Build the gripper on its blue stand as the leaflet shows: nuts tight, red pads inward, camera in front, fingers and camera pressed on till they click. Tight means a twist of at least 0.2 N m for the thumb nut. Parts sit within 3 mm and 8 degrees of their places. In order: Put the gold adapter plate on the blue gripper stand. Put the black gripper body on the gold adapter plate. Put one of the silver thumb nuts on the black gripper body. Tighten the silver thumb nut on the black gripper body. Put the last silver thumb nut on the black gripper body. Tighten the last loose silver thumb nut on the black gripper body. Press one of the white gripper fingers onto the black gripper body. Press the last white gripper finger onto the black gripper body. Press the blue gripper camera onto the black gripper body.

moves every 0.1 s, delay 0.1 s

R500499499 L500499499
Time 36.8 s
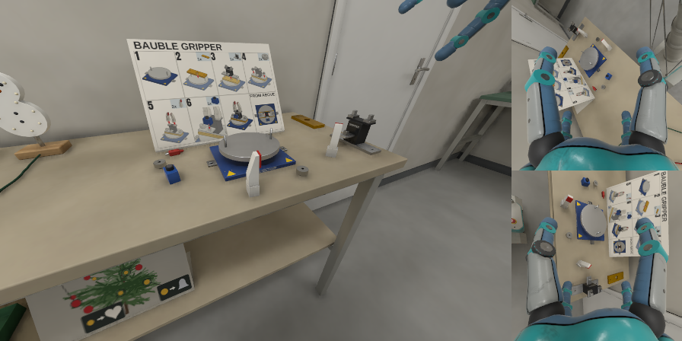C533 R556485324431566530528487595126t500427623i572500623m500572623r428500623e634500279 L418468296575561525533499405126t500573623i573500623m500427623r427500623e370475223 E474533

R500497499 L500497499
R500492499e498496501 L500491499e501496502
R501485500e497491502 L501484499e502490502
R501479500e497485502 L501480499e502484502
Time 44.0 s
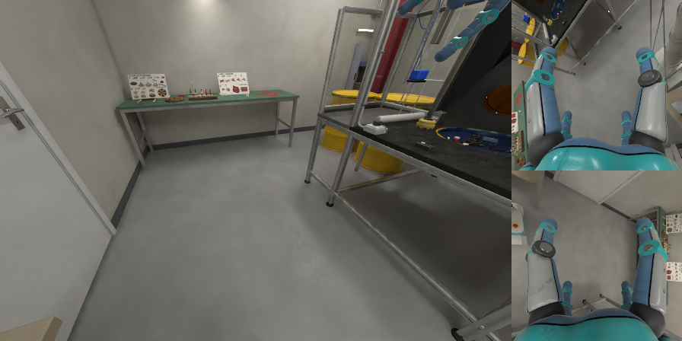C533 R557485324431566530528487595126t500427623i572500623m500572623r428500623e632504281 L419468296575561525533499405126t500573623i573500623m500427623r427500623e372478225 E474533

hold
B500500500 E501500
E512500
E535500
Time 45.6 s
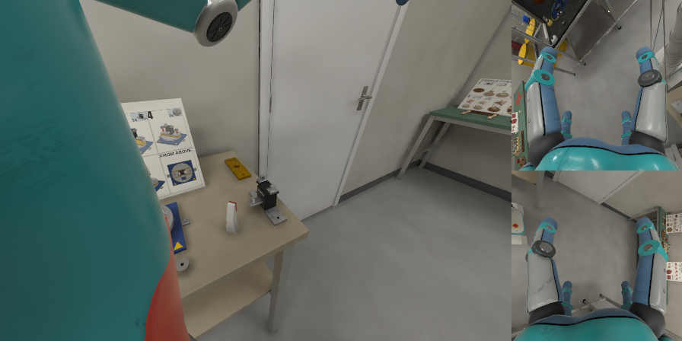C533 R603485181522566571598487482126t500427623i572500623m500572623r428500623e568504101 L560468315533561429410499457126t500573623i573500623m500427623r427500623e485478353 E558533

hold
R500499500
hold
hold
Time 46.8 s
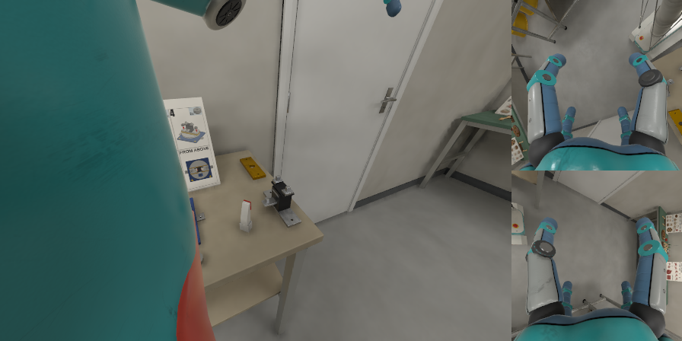C533 R601485177524566571597487479126t500427623i572500623m500572623r428500623e564504099 L556477324532590469418510444103t500560625i557500626m500443626r443500626e481469357 E560533

L488520521533481505500t500506498i510500497m500490497r490500497e487478503
L486527527524478503500e481486504
L483534533515475500500t500506498e474501506
L481539538505473499500e468511507
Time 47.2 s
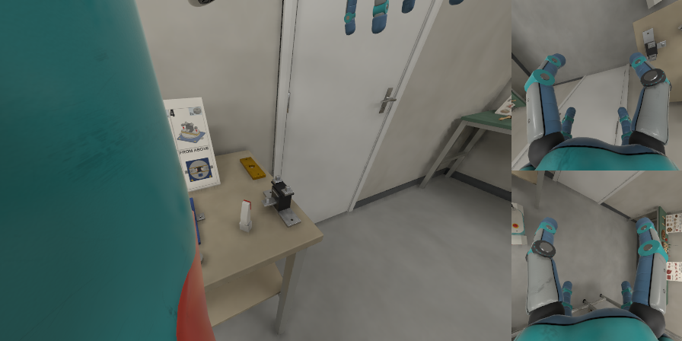C533 R601485177524566571597487479126t500427623i572500623m500572623r428500623e564504099 L550489337530594514438531428117t500566624i565500624m500435624r435500624e473464359 E560533

L480541540498471497500
L481541539495470496500
L481541538494470495500
Re500500500 L480541537494470494500e471519500
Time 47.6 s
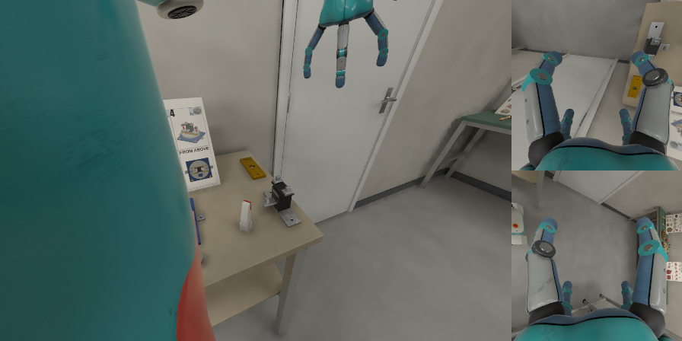C533 R601485177524566571597487479126t500427623i572500623m500572623r428500623e564504099 L542508354527594522477528407119t500567623i566500623m500434623r434500623e459470361 E560533

L479541537494469494500
L478541536494468494500
L477540535495469494500
L474540534495469494500
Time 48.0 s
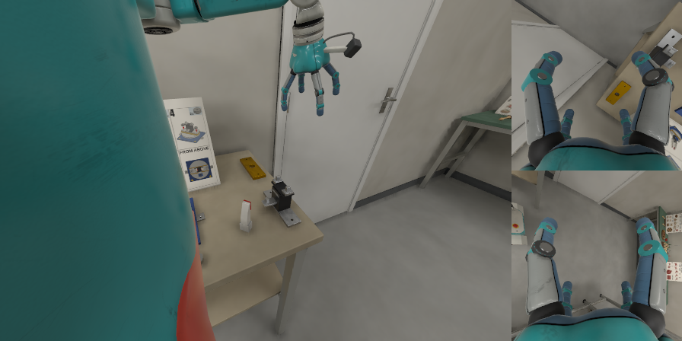C533 R601485177524566571597487479126t500427623i572500623m500572623r428500623e564504099 L533526370524594526524520405119t500567623i566500623m500434623r434500623e448477360 E560533

L471540533495470494500
L468540532496470494500
L466540530496471494500
L464540527493472496500
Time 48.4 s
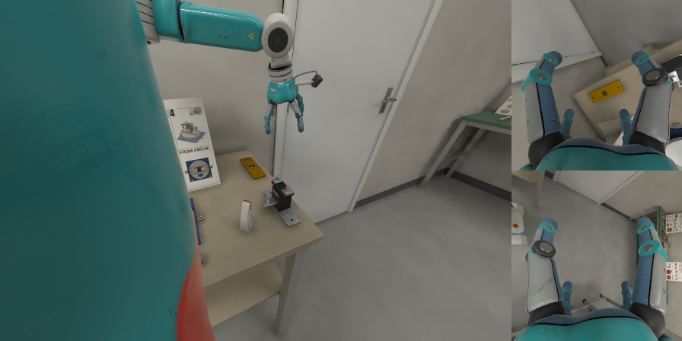C533 R601485177524566571597487479126t500427623i572500623m500572623r428500623e564504099 L518546385519594529568509427119t500567623i566500623m500434623r434500623e439480359 E560533

L462540526489474499500
L463539524483477504500
L465539521479480507500
L472539514481483507500
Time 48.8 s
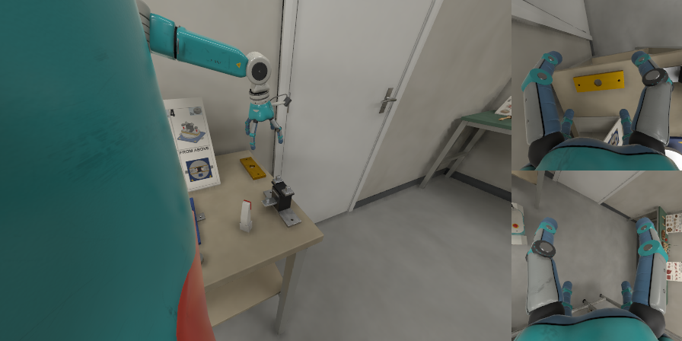C533 R601485177524566571597487479126t500427623i572500623m500572623r428500623e564504099 L502564395505600508588499453119t500567623i566500623m500434623r434500623e438486357 E560533

L479538509487486506500
L488531504494492504500
L495522501498496502500
L499511500
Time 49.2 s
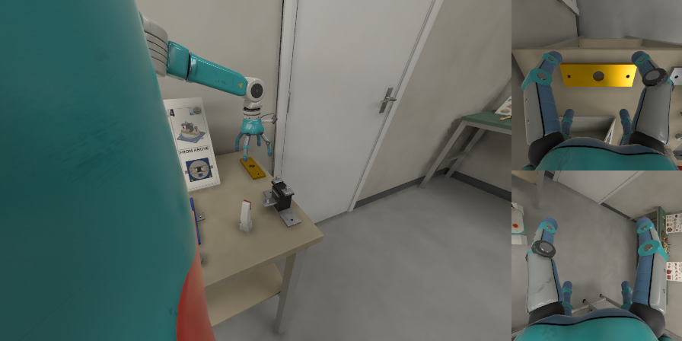C533 R601485177524566571597487479126t500427623i572500623m500572623r428500623e564504099 L497575396500600499593500463119t500567623i566500623m500434623r434500623e443495356 E560533

L500503500
hold
hold
hold
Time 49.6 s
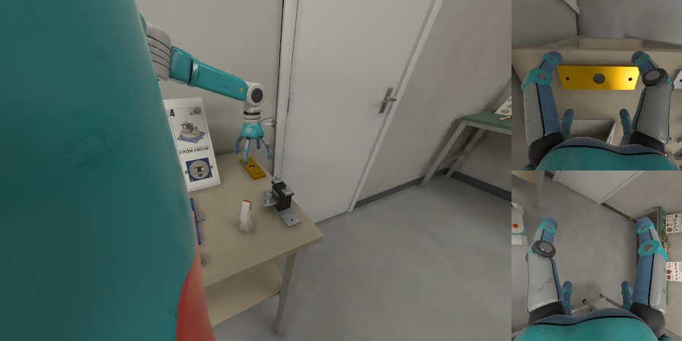C533 R601485177524566571597487479126t500427623i572500623m500572623r428500623e564504099 L498577396500600500593500463119t500567623i566500623m500434623r434500623e444496356 E560533

hold
L499497500
hold
hold
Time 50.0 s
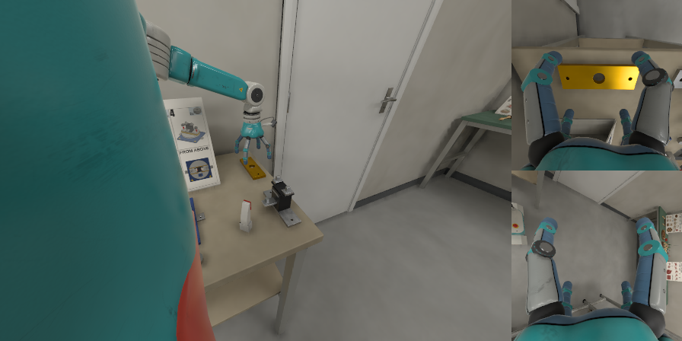C533 R601485177524566571597487479126t500427623i572500623m500572623r428500623e564504099 L497576396500600500593500463119t500567623i566500623m500434623r434500623e443495356 E560533

hold
L499502498500501500500t500494500i495500500m500505500r505500500
L499505497
L498511496500501500500i496500500m500504500r504500500
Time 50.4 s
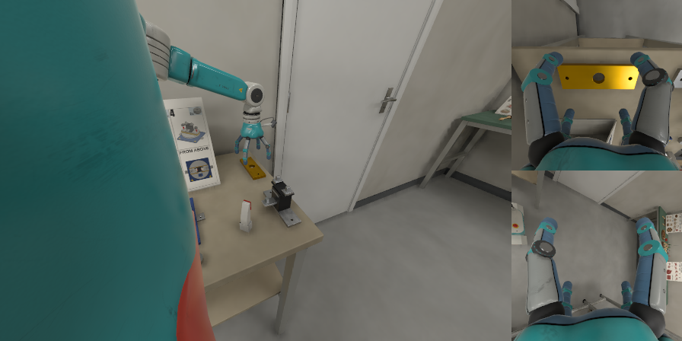C533 R601485177524566571597487479126t500427623i572500623m500572623r428500623e564504099 L497577395500600500593500462111t500562623i562500623m500438623r438500623e443496356 E560533

L498517497t500498500i496500500m500504500r504500500
L499520498i496500500m500504500r504500500
L500520499t500498500i496500500m500504500r504500500
L500516499t500497500i496500500m500504500r504500500
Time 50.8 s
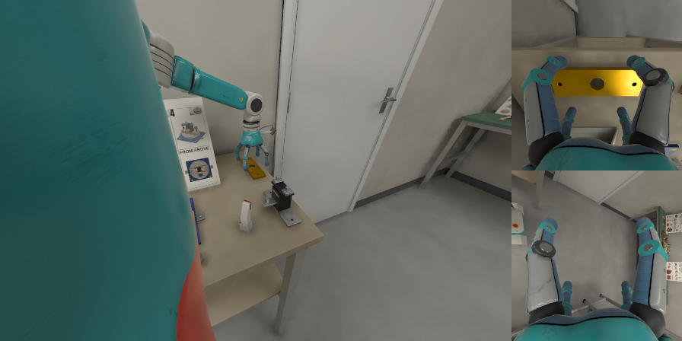C533 R601485177524566571597487479126t500427623i572500623m500572623r428500623e564504099 L497586395500600500592500462104t500559623i558500623m500442623r442500623e445500355 E560533

L499511500t500497500i496500500m500504500r504500500
L499505500t500497500i495500500m500504500r504500500
Lt500497500i495500500m500505500r505500500
Lt500497500i495500500m500505500r505500500
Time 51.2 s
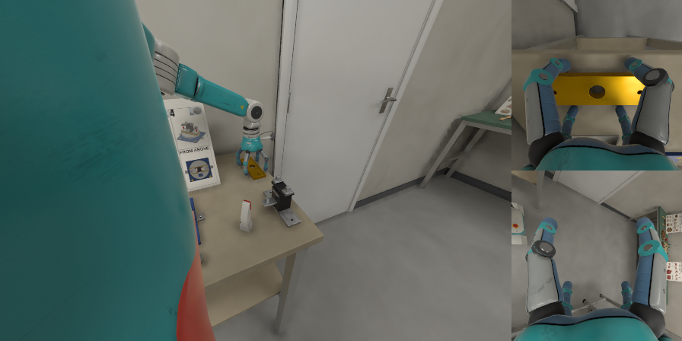C533 R601485177524566571597487479126t500427623i572500623m500572623r428500623e564504099 L497589395500600500592500462095t500556623i553500623m500447623r447500623e447502354 E560533

Lt500497500i495500500m500505500r505500500
L500499500t500496500i495500500m500505500r505500500
Lt500496500i495500500m500505500r505500500
Lt500496500i495500500m500505500r505500500
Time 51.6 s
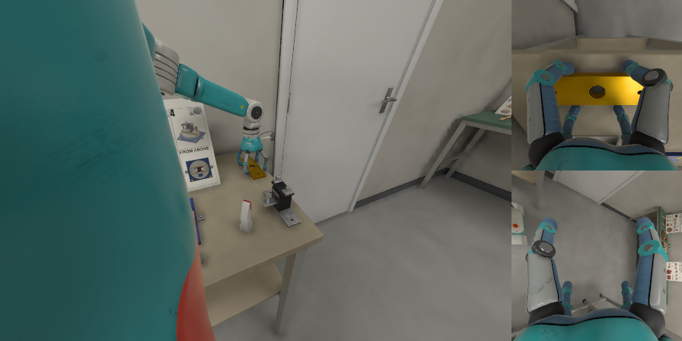C533 R601485177524566571597487479126t500427623i572500623m500572623r428500623e564504099 L497589395500600500592500462085t500551623i547500623m500452623r452500623e447503354 E560533

Lt500496500i495500500m500505500r505500500
Lt500496500i495500500m500500499r501500500
Lt500496500i499500500m500499500r499500500
Lt500495500i501500500
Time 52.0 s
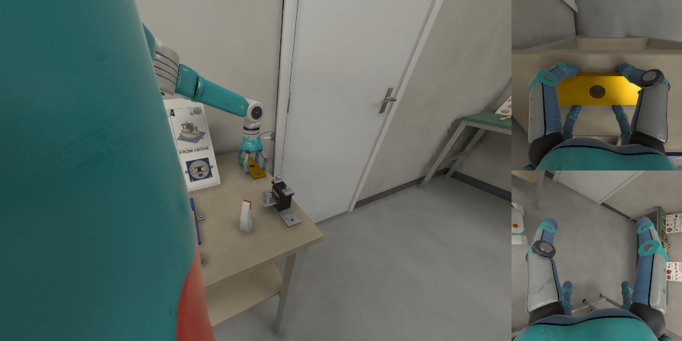C533 R601485177524566571597487479126t500427623i572500623m500572623r428500623e564504099 L497589395500600500592500462079t500546623i544500623m500454623r454500623e447502354 E560533

Lt500495500
Lt500495500
Lt500493499i489500499m500511499r512500499
Lt500480495i468500491m500532492r532500492
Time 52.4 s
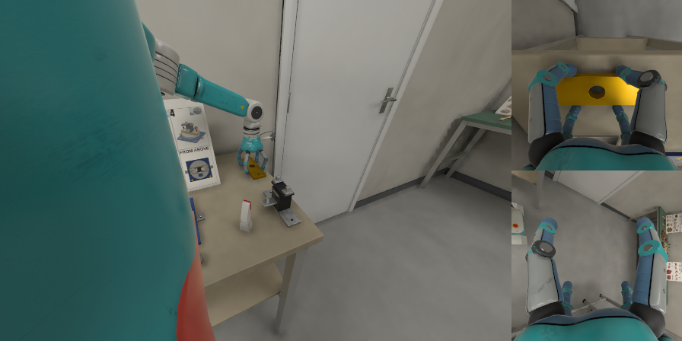C533 R601485177524566571597487479126t500427623i572500623m500572623r428500623e564504099 L497589395500600500592500462075t500543623i543500623m500454623r455500623e447503354 E560533

Lt500467488i454500479m500547480r547500479
L499497500t500465486i453500476m500548477r549500476
L500489500
L500478499501501499500m500547478
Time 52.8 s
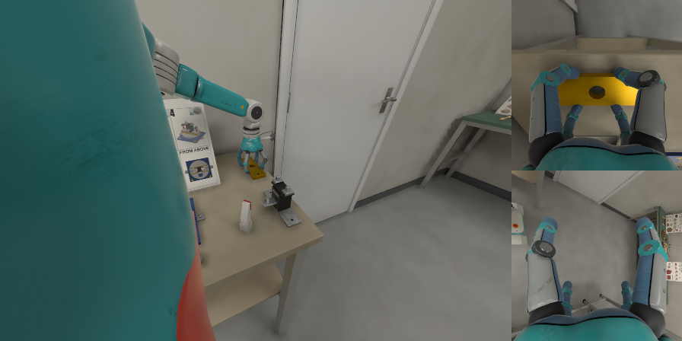C533 R601485177524566571597487479126t500427623i572500623m500572623r428500623e564504099 L497588394500600500592500462069t500540622i540500623m500458623r458500623e446502354 E560533

L499467497504507498500r547500477
L497459493508513497500
L494457485513520496500
L493460476516525497500
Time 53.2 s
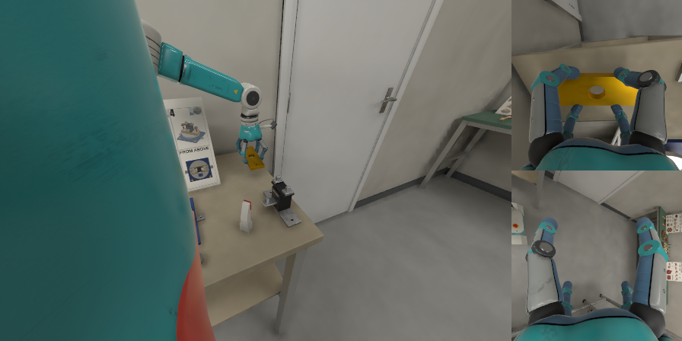C533 R601485177524566571597487479126t500427623i572500623m500572623r428500623e564504099 L496573392505599511584502446069t500540622i540500623m500458623r458500623e435489356 E560533

L494465466516529499500
L497470460514532502500
L501475457509533505500
L505476456504534507500
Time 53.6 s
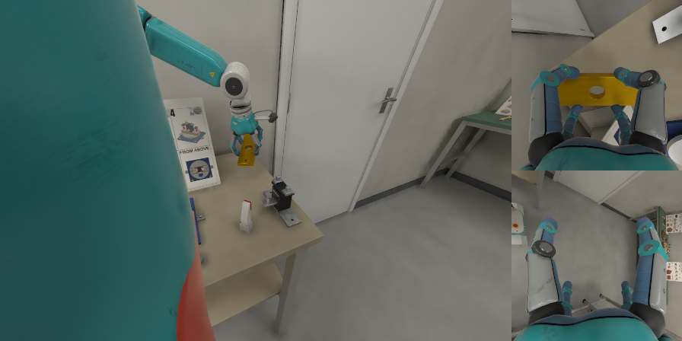C533 R601485177524566571597487479126t500427623i572500623m500572623r428500623e564504099 L495560377512596527551517416069t500540622i540500623m500458623r458500623e425473355 E560533

L509477456502534507500
L513478457501532506500
L514480459502527504500
L513482463504522503500
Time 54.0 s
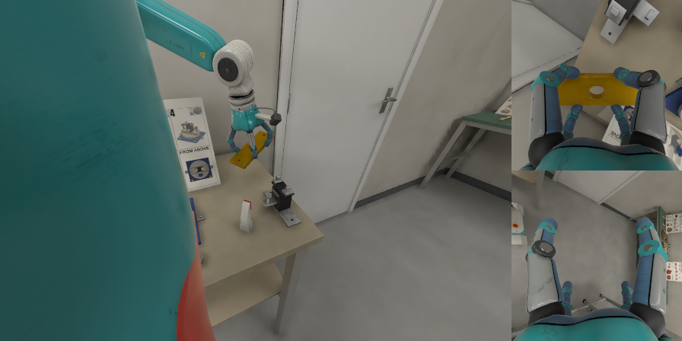C533 R601485177524566571597487479126t500427623i572500623m500572623r428500623e564504099 L499551358516596523506522403069t500540622i540500623m500458623r458500623e426469355 E560533

L509486471504515502500
L505491479502509501500
L502495488501504500500
hold
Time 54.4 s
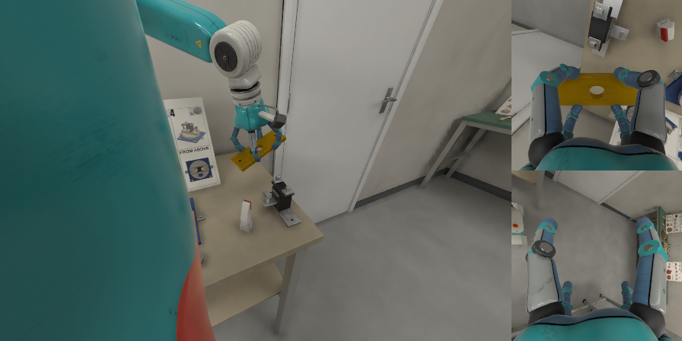C533 R601485177524566571597487479126t500427623i572500623m500572623r428500623e564504099 L502547349518595524490526404069t500540622i540500623m500458623r458500623e428471356 E560533

Lm499547478
Lm499547478
R499499500 L499498501i454501477m499547478 B500499501
Li454501477m499547478 B497499508
